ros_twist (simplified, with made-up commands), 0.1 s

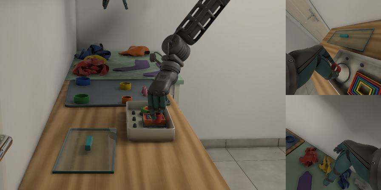R 432 -299 349, 1 1 -100, 100 0 1, 96, tips 15 -12 123, 21 106 124, 4 106 125, -13 107 122. L 340 711 70, -1 0 -100, -54 -84 0, 15, tips 15 -24 124, 15 -63 125, 7 -45 63, -10 -43 56. Base. Camera 508 1805 447, -11 -96 -27, -99 11 2

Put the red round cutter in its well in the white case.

right_twist: {linear: {x: 0.000, y: 0.000, z: 0.000}, angular: {x: 0.00, y: 0.00, z: 0.00}}
right_gripper: {position: 0.096}
right_thumb: {thumb_x: 0.000, thumb_y: 0.000, thumb_z: 0.000}
right_index: {index_x: 0.000, index_y: 0.000, index_z: 0.000}
right_middle: {middle_x: 0.000, middle_y: 0.000, middle_z: 0.000}
right_ring: {ring_x: 0.000, ring_y: 0.000, ring_z: 0.000}
left_twist: {linear: {x: 0.000, y: 0.002, z: -0.071}, angular: {x: 0.00, y: 0.00, z: 0.00}}
left_gripper: {position: 0.000}
left_thumb: {thumb_x: 0.000, thumb_y: 0.000, thumb_z: 0.000}
left_index: {index_x: 0.000, index_y: 0.000, index_z: 0.000}
left_middle: {middle_x: 0.000, middle_y: 0.000, middle_z: 0.000}
left_ring: {ring_x: 0.000, ring_y: 0.000, ring_z: 0.000}
cmd_vel: {linear: {x: 0.000, y: 0.000}, angular: {z: 0.00}}
